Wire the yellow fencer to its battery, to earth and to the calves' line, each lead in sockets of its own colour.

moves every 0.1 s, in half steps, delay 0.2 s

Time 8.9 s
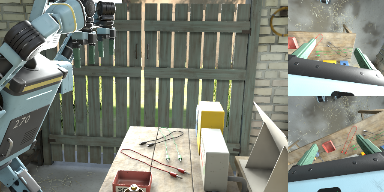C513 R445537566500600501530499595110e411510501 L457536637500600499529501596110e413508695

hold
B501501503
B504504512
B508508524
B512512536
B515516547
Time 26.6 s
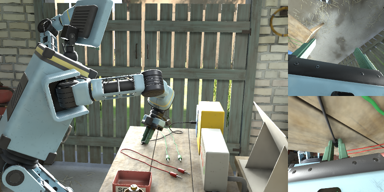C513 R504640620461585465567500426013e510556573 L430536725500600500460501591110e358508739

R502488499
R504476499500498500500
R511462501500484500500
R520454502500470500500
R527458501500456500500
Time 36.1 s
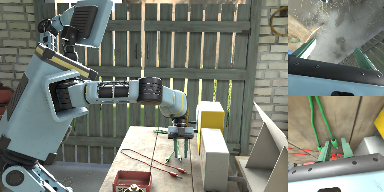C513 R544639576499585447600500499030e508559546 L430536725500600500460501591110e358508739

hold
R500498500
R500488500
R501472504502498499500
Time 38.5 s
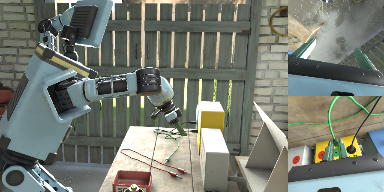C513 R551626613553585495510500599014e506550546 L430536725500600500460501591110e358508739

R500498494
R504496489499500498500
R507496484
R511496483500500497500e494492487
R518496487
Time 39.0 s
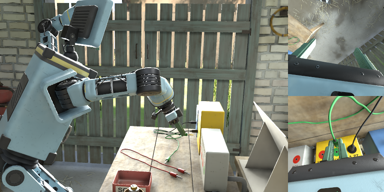C513 R552625612553585495510500599014e506550545 L430536725500600500460501591110e358508739

R523498493
R524500498
R524500498
R524500498
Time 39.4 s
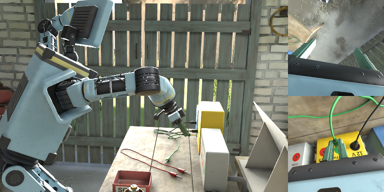C513 R555624609554584495510500599014e505549543 L430536725500600500460501591110e358508739

R526500497
R524500498
R529500497
R531500497
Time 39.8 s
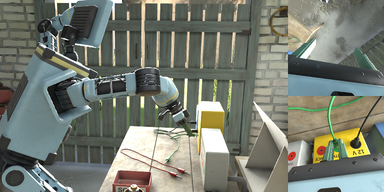C513 R560625608554584495510500599014e506550544 L429536725500600500460501591110e358508739

R539500496
R539500496
R531500497
hold
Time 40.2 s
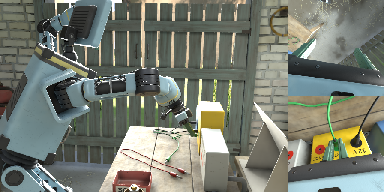C513 R563625608552585495510500599014e506550545 L429536725501600500460501591110e358508739

hold
hold
R517500499
R510500499
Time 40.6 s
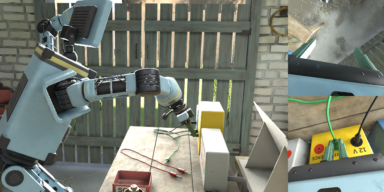C513 R564625608552585495510500599014e506551545 L429536725501600500460501591110e358508739

R503500500
R497500500
R496500501
hold
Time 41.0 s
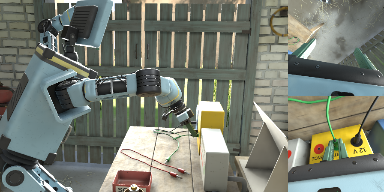C513 R564625608554584495510500599014e506551545 L430536725500600500460501591110e359508739

hold
R496498501500500500513
hold
hold
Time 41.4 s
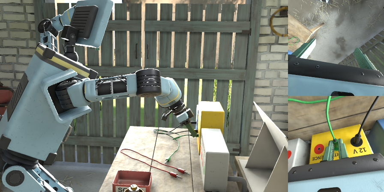C513 R564625608554584495510500599016e506551544 L430536725500600500460501591110e358508739

hold
R499494498500500500514
R493484498
R483466489500504500500
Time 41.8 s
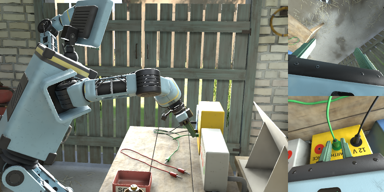C513 R563624608554584495510500599033e506551544 L430536725500600500460501591110e358508739

R470448473500510500500
R461444447500522500500
R453456414498534501500e472496435
R455476391498540501500
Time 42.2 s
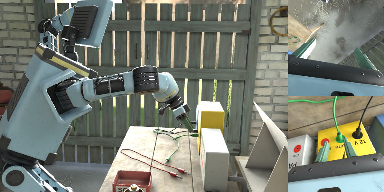C513 R558616604554584492516499599041e504547540 L430536725500600499460501591110e358508739

R459496380500540500500
R462514378500538500500e456542417
R465526378498538501500
R469540380498538501500
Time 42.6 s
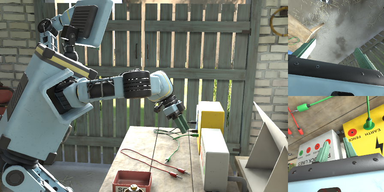C513 R549612580549584477543499590041e496548524 L430536725500600499460501591110e358508739

R473548390501538502500
R476558403500534503500
R482562426498522501500
R490558451500512500500
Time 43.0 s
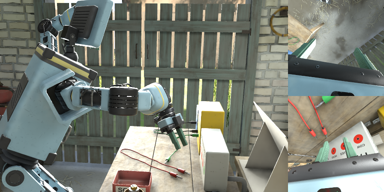C513 R542621555540585465567500574041e486559508 L430536725500600499460501591110e358508739

R495542475500506500500
R498524491
R500510500
hold
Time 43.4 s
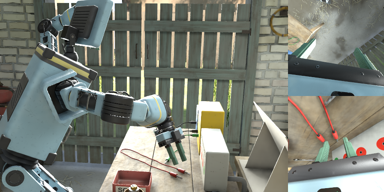C513 R540632545536585461573500568041e481564503 L430536725500600500460501591110e358508739

R500500500
hold
R500502500
R502504499
R503510497500498500500
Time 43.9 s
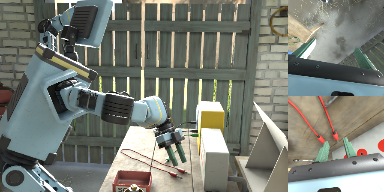C513 R540633545536585461573500568041e481564504 L430536725500600500460501591110e358508739

R503518495
R503522495500498500500
R503524497
R500520500500498500500
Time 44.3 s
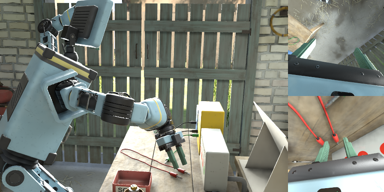C513 R541635544536585461572500569041e481565504 L430536725500600500460501591110e358508739

R500514500
R500508500502500499460
hold
R500500500
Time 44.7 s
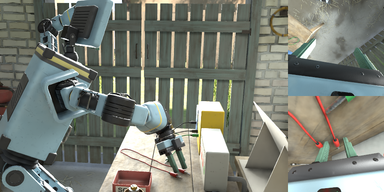C513 R541639544537585462571500570041e482566504 L430536725500600500460501591110e358508739

hold
hold
hold
R500492500
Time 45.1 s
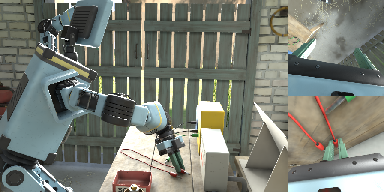C513 R541640544537585462572500570013e482566504 L430536725500600500460501591110e358508739

R500480500
R499456508500496500500
R500430521500492500500
R500420547498482501500
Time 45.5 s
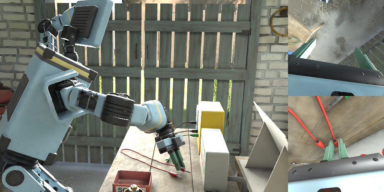C513 R541634545538585463571500571013e480565503 L430536725500600500460501591110e358508739

R503424578498466501500
R505442605500458500500
R505466621500456500500
R508492627500454500500e557470567
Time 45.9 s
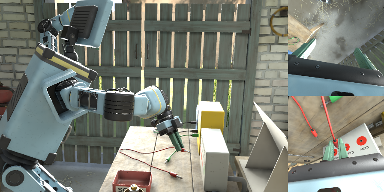C513 R541620558544585470557500582013e482562505 L430536725500600500460501591110e358508739

R513510627500454500500
R520524617502458499500
R524534597502464499500
R527534566500476500500
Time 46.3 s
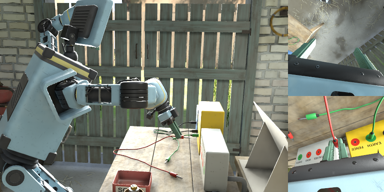C513 R544619586551585486526501597013e494556518 L430536725500600500460501591110e358508739

R526528533501488502500
R519518510
R510508502
hold
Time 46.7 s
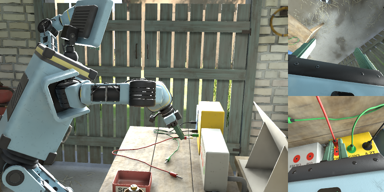C513 R549625598552585494511500599013e501557529 L430536725500600500460501591110e358508739

hold
hold
R500498494
R501498489
R506498485500500497500
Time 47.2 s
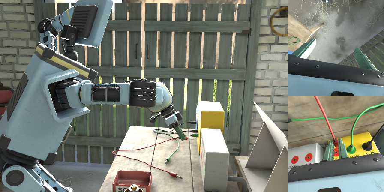C513 R550626598553585494511500599013e501558530 L430536725500600500460501591110e358508739

R511496483
R518498487
R523498493e503494503
R524500498
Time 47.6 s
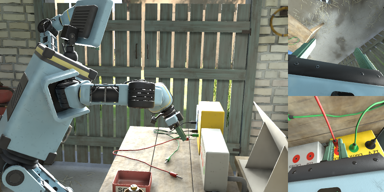C513 R551625595554584494511500599013e500558527 L430536725500600500460501591110e358508739

R524500498
R524500498
R526498497
R524498498
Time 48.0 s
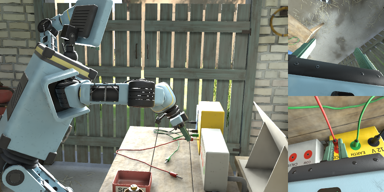C513 R556625594553584494511500599013e500558528 L430536725500600500460501591110e358508739

R526498497
R529498497
R533500496
R529500497
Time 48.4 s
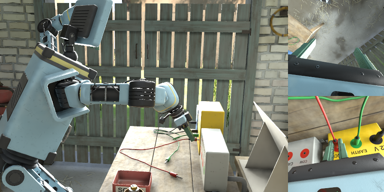C513 R561625594552585495510500599013e501558529 L429536725500600499460501591110e358508739

R521500498
hold
hold
R516500497
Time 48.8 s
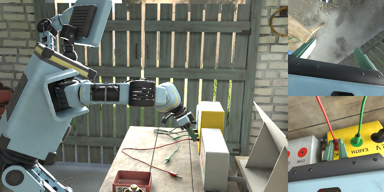C513 R562625594552585494510500599013e501558530 L429536725501600500460501591110e358508739

R509500498
R503500500
R497500500
R496498501
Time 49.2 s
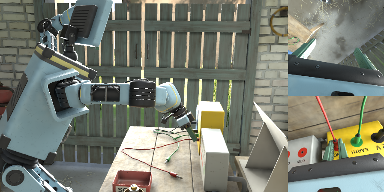C513 R562625594552585495510500599013e501558529 L429536725500600500460501591110e358508739

hold
R496498501
hold
R500498500
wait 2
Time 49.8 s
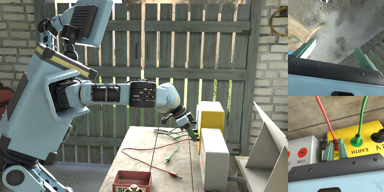C513 R562625594553584495511500599013e501558529 L430536725500600500460501591110e358508739

hold
R497500500500500500513
hold
hold
hold
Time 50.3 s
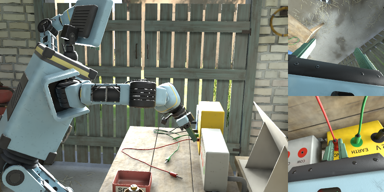C513 R562625594553584495510500599016e501558529 L430536725500600500460501591110e358508739

R500500500500500500514
R494490500
R487478498
R476460487500506500500
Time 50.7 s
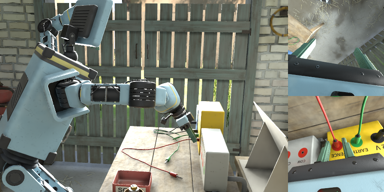C513 R562625594553584495510500599040e501558529 L430536725500600500460501591110e358508739

R464444470500512500500
R453446441500522500500
R444460411498536501500
R442480394498540501500
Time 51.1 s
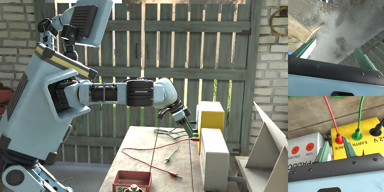C513 R557617590553584492515500599040e498556524 L430536725500600499460501591110e358508739

R446498386500540500500
R450516385500538500500
R453530385498538501500
R456544388498538501500
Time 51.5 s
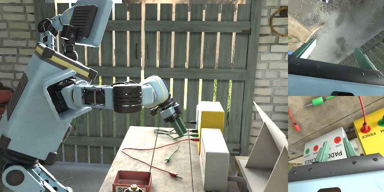C513 R545611569549585478541499591040e487558510 L430536725500600499460501591110e358508739

R461554394500538500500
R468560412500530500500
R477562436500520500500
R488552461500510500500
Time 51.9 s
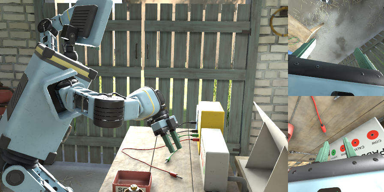C513 R535620544540585465565500576040e473566497 L430536725500600499460501591110e358508739

R494536484
R497520497
hold
R500500500
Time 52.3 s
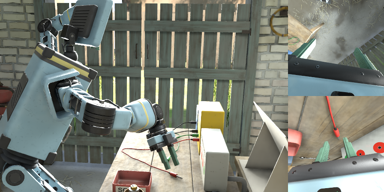C513 R531632534537585462572500569040e467569494 L430536725500600499460501591110e358508739

R500500500
hold
R504508505
R506518510
R506524510498498501500
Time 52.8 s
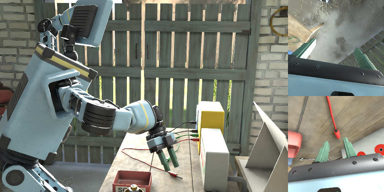C513 R531633534537585462572500569040e467569494 L430536725500600500460501591110e358508739

R504526505
R500522500
R498516501501500502460
R500508500
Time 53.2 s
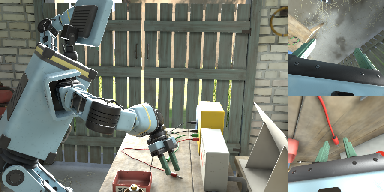C513 R533638536537585461571501570040e470569496 L430536725500600500460501591110e358508739

R500502500
hold
hold
R500490500
